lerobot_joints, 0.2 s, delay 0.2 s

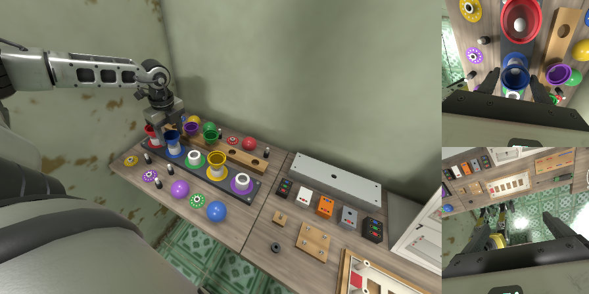R joints 13 124 20 121 -43 98 -143, 265 -305 1211, 0 0 -100, 0 -100 0, 110. L joints 106 78 -122 101 -90 73 -75, 388 425 912, 0 0 -100, 99 -12 0, 63. Torso joints 440. Base. Head 33 46. Camera 108 44 1315, 58 38 -72, 55 -84 0
{"right_j1.pos": 12.9, "right_j2.pos": 124.2, "right_j3.pos": 20.3, "right_j4.pos": 121.2, "right_j5.pos": -43.3, "right_j6.pos": 97.7, "right_j7.pos": -143.1, "right_grip.pos": 100, "left_j1.pos": 105.9, "left_j2.pos": 78.5, "left_j3.pos": -122.2, "left_j4.pos": 101.5, "left_j5.pos": -90.0, "left_j6.pos": 73.2, "left_j7.pos": -74.7, "left_grip.pos": 57, "t1.pos": 440.3, "forward.pos": 0.0, "left.pos": 0.0, "turn_left.pos": 0.0, "pan.pos": 33.1, "tilt.pos": 45.7}

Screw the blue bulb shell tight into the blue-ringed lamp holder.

{"right_j1.pos": 12.8, "right_j2.pos": 124.3, "right_j3.pos": 20.4, "right_j4.pos": 121.0, "right_j5.pos": -43.2, "right_j6.pos": 97.8, "right_j7.pos": -143.1, "right_grip.pos": 100, "left_j1.pos": 108.2, "left_j2.pos": 78.2, "left_j3.pos": -124.8, "left_j4.pos": 101.5, "left_j5.pos": -89.6, "left_j6.pos": 72.8, "left_j7.pos": -19.5, "left_grip.pos": 57, "t1.pos": 439.4, "forward.pos": -0.1, "left.pos": 0.0, "turn_left.pos": 0.0, "pan.pos": 33.0, "tilt.pos": 45.7}
